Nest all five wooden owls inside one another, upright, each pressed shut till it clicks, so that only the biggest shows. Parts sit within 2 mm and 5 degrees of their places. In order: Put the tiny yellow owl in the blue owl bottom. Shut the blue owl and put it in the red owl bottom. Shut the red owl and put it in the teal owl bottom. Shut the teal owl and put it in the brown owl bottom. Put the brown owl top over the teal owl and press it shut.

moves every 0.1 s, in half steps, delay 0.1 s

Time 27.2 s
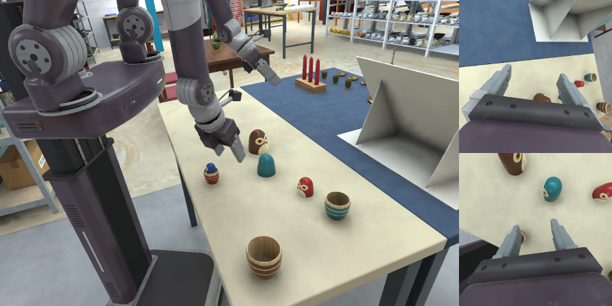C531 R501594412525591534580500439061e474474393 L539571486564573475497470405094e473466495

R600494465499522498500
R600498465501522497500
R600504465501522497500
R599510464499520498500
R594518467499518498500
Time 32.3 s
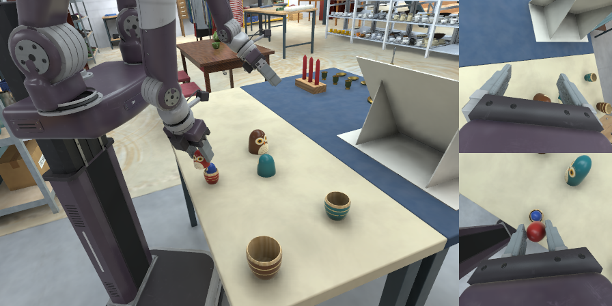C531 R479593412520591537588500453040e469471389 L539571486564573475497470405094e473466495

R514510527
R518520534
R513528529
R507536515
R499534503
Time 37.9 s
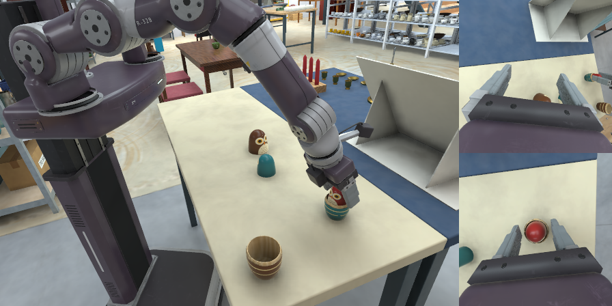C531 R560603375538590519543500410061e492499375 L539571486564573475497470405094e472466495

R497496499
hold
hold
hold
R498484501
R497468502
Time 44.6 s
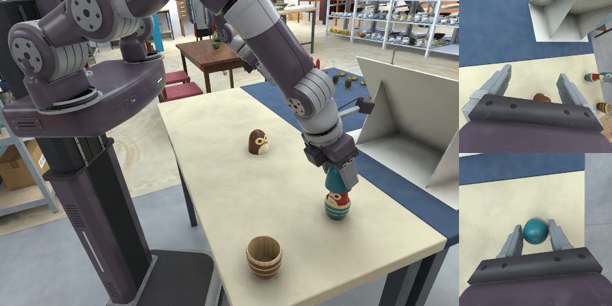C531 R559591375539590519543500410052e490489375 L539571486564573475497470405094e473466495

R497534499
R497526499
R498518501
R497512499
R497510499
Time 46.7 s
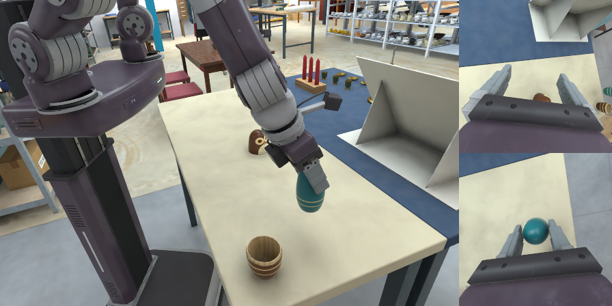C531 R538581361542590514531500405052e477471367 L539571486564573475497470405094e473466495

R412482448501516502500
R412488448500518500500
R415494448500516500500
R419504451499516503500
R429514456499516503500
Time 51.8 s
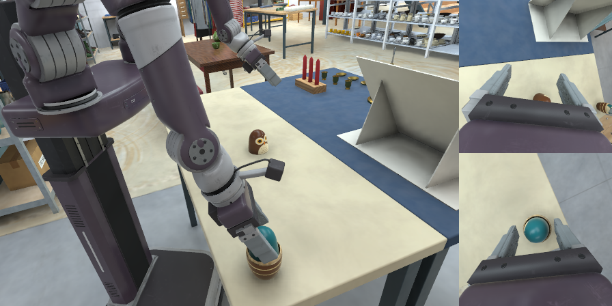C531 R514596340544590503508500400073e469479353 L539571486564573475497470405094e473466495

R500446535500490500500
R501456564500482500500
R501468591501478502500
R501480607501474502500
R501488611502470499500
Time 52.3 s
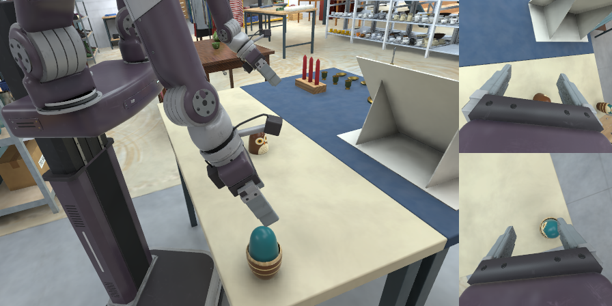C531 R515583353543590508519499402085e467467362 L539571486564573475497470405094e473466495

R499492610502470499500
R499494610501470502500
R499498610501470502500
R499502610502468499500
R500502609502468499500
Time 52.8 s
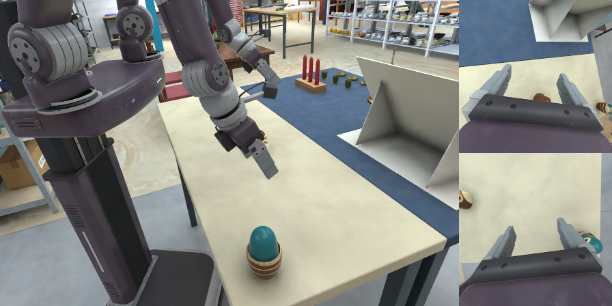C531 R516581383538590518545499411085e469465379 L539571486564573475497470405094e473466495

R499504610503470501500
R499506610503470501500
R500508609502470499500
R499510608502470499500
R499512608502470499500
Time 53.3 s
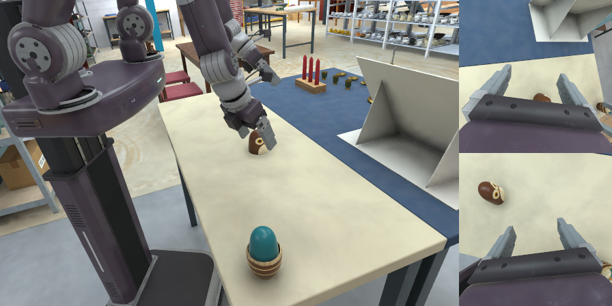C531 R517583413532590529568499427085e473467395 L539571486564573475497470405094e473466495

R499514608500470500500
R499516608501472502500
R500518605503474501500
R499524599502474499500
R500528589502478499500
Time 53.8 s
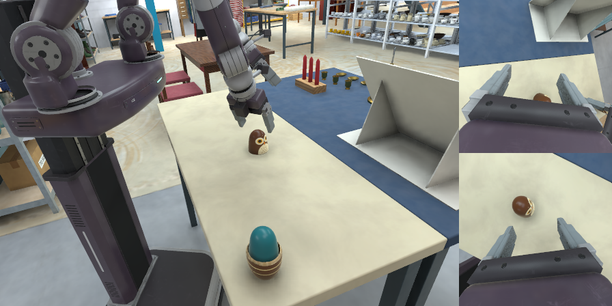C531 R518588442522591536585500447085e477472412 L539571486564573475497470405094e473466495

R499528561502486499500
R498524532502492499500
R498512513
hold
R497498499
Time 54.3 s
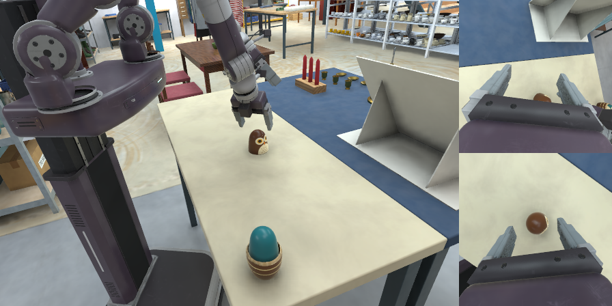C531 R518594457518591538591500458085e479480421 L539571486564573475497470405094e473466495

hold
R498500501
R500506504
R502516508
R503532510
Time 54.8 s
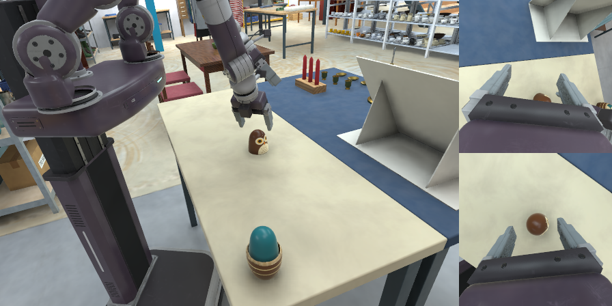C531 R518595457518590539591500458085e479481422 L539571486564573475497470405094e473466495

R502548508
R500554504
R498550501
R496538498
R498524497e511524503 Le498500501
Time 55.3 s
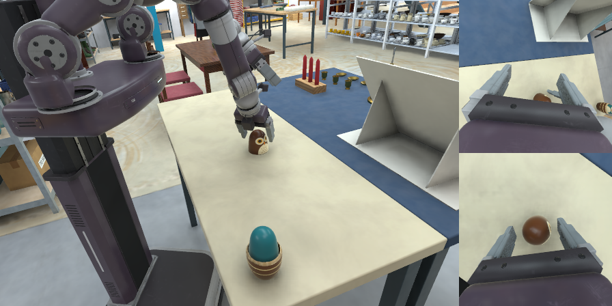C531 R519608459518591538591500458085e482493424 L539571486564573475497470405094e473466495

R499514498
R497506499
R497502499
hold
hold
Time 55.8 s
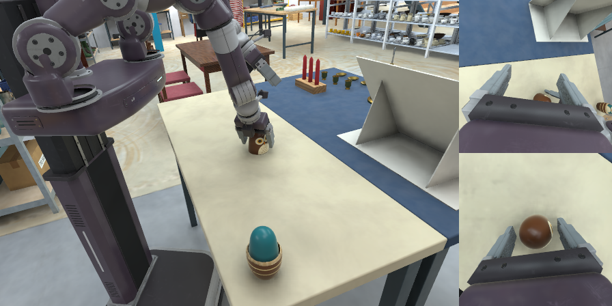C531 R519612459518590539591500458085e483496425 L539571486564573475497470405094e473466495

R496498498500500500473
hold
hold
R499498498
R499496498
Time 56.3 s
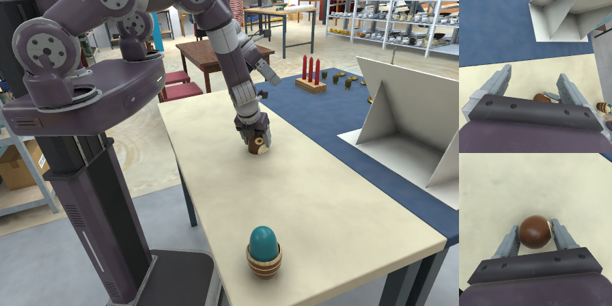C531 R519612459518591539591500458064e484496425 L539571486564573475497470405094e473466495

R498484497
R497468495502500499490
R494446478500504500500
R490430457500508500500
R489430435500514500500
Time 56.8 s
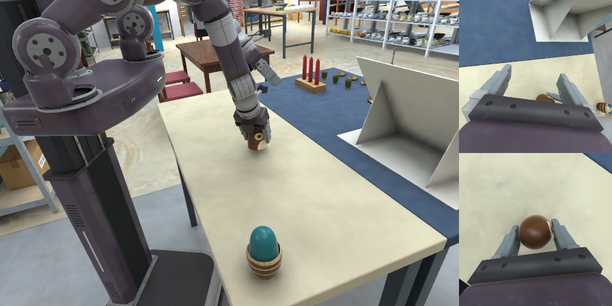C531 R519605457519590539590500457064e482490423 L539571486564573475497470405094e473466495

R487438417499518503500
R485448406499520503500
R485458402498522501500
R484464400498524501500
R483468398498524501500
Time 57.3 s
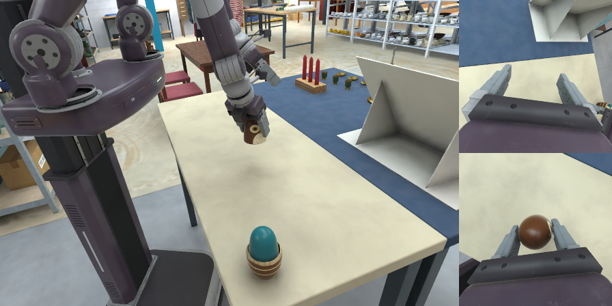C531 R516589435525590535581500442064e476473408 L539571486564573475497470405094e473466495

R484470395500526500500
R485474394500528500500
R485478394498528501500
R485480394498528501500
R484482393498528501500
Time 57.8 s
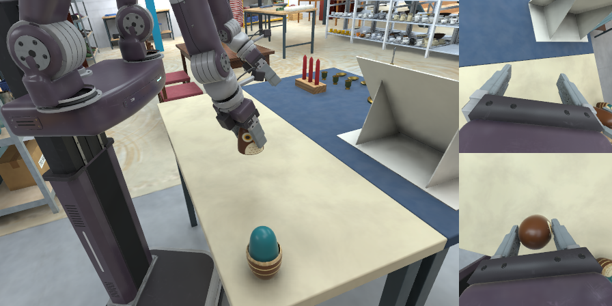C531 R512581407533590529565500424064e469464391 L539571486564573475497470405094e473466495

R484484393498528501500
R484486393498530501500
R486488392498530501500
R486490392497530499500
R484492393497530499500
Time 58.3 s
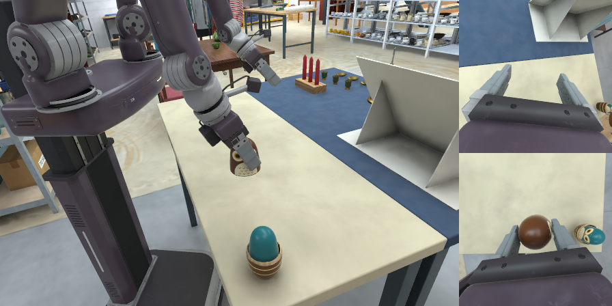C531 R508577375539590518540501408064e462460372 L539571486564573475497470405094e473466495

R486494392498530501500
R486500392498530501500
R487506396498528501500
R485512406498526501500
R489516432497518499500
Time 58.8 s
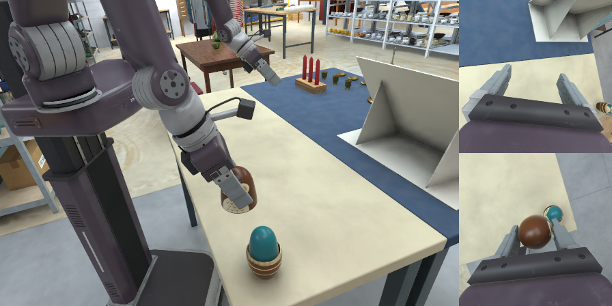C531 R504577349542590508516501401064e459461360 L539571486564573475497470405094e473466495

R493516462497510499500
R496510486
R498502497
hold
hold
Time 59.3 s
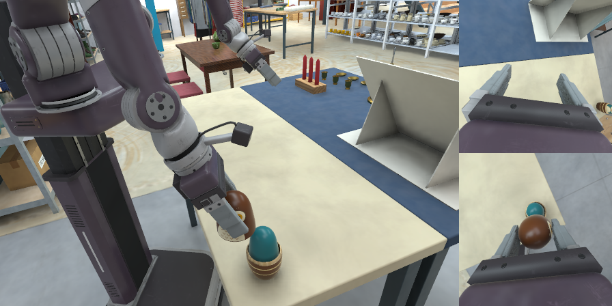C531 R503581339543590503507500400064e458465355 L539571486564573475497470405094e473466495

R513500502
R530502503
R545508505
R552518506
R538532505
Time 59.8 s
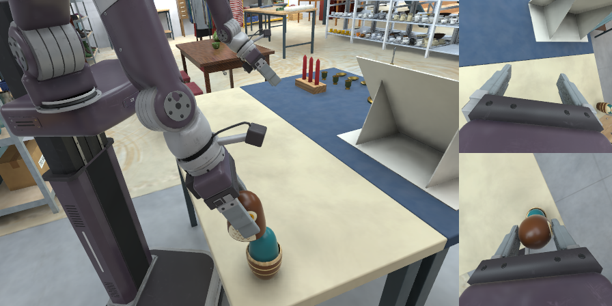C531 R509582339542591503507500400064e462467355 L539571486564573475497470405094e473466495

R515544502
R503548501
R497546499
R496536500
R498524501
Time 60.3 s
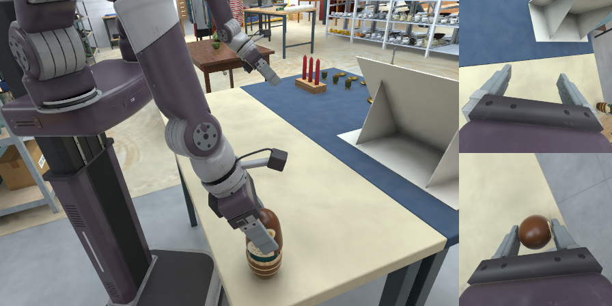C531 R514594340543590503508500400064e468478354 L539571486564573475497470405094e473466495

R498516501
R497512502
R497508499
R497508499
hold
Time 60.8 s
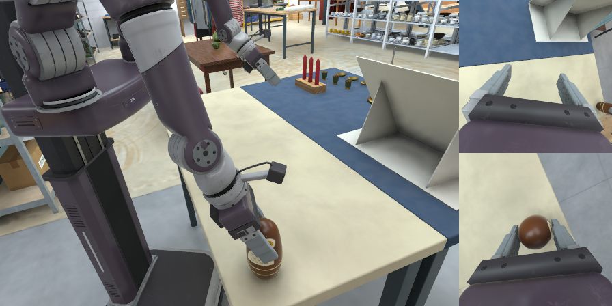C531 R514599340543590503507500400064e469482353 L539571486564573475497470405094e473466495

hold
R498504501
R497502499
R497500499
R497500499500500500515
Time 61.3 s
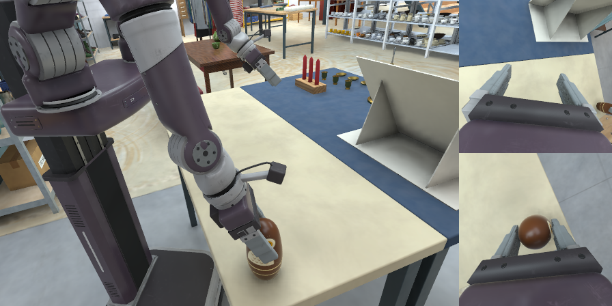C531 R514599340543590503507500400064e469482353 L539571486564573475497470405094e473466495

hold
R498498501
hold
R498494501
R498482501
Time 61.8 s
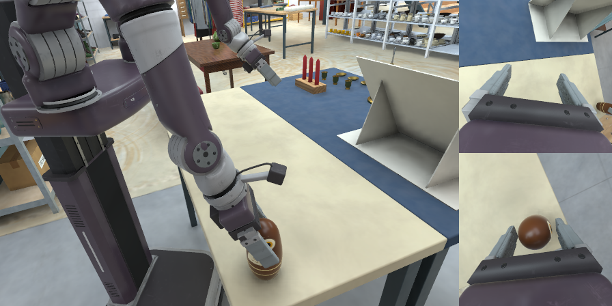C531 R514599340543590503507500400079e469482353 L539571486564573475497470405094e473466495

R498466501
R494442501
R488422500500500500515
R473418498
R457424498
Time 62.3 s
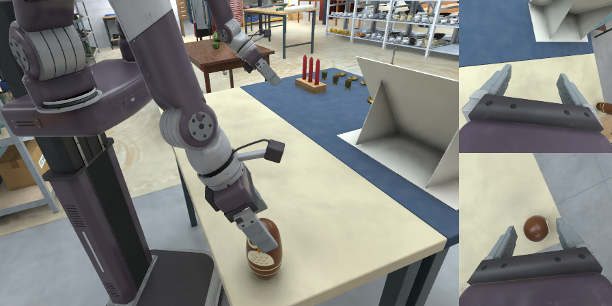C531 R514587340543590503507500400094e465471355 L539571486564573475497470405094e473466495

R442434497
R435448497
R445464498
R461480498
R478492499
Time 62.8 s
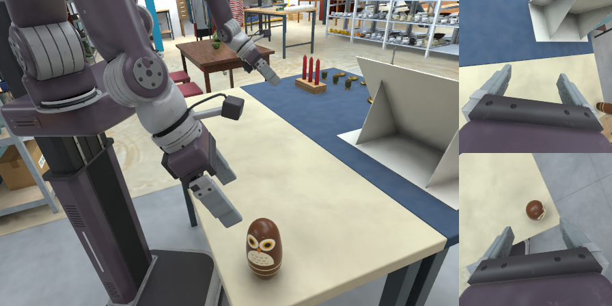C531 R499570339543590503507500400094e451455358 L538571486564573475497470405094e473466495

hold
hold
hold
hold
hold
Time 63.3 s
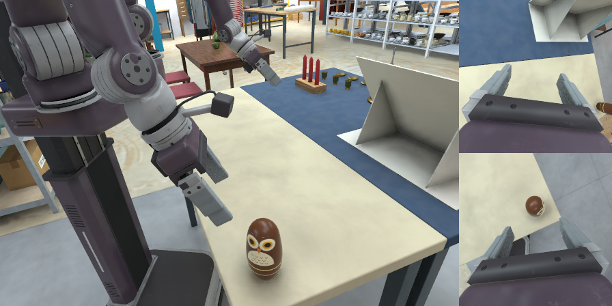C531 R497570338543590503507500400094e451455358 L539571486564573475497470405094e473466495

R497498502
hold
hold
hold
hold
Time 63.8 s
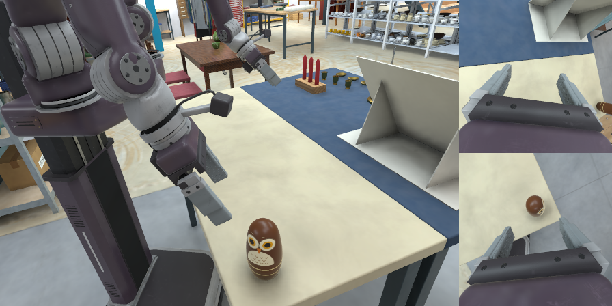C531 R497569339543590503507500400094e451455358 L539571486564573475497470405094e473466495

hold
hold
hold
hold
hold
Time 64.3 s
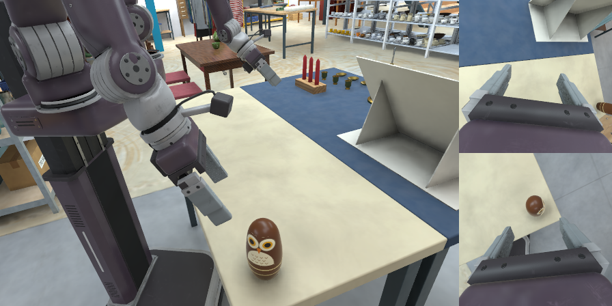C531 R497569339543590503507500400094e451455358 L539571486564573475497470405094e473466495

done
